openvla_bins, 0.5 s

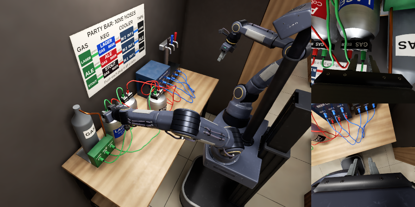R 424 -295 1196, -19 59 78, 67 -50 55, 31. L -269 42 1024, -62 -8 78, -71 48 -52, 31. Base. Camera 1759, 1 -73 -68

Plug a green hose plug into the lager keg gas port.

128 128 128 128 128 128 71 141 128 109 128 127 129 71 128 128 128
